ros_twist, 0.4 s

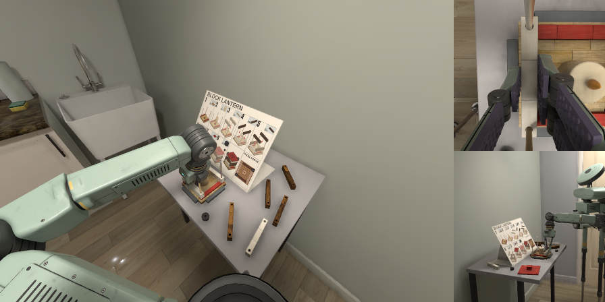R 592 199 876, 20 27 -94, 81 -58 0, 15. Base. Head 9 39. Camera 240 13 1339, 76 12 -63, 16 -99 0

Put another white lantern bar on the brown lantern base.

twist: {linear: {x: 0.000, y: 0.001, z: -0.001}, angular: {x: 0.01, y: 0.01, z: 0.00}}
gripper: {position: 0.025}
cmd_vel: {linear: {x: 0.000, y: 0.000}, angular: {z: 0.000}}
head: {pan: 0.00, tilt: 0.00}
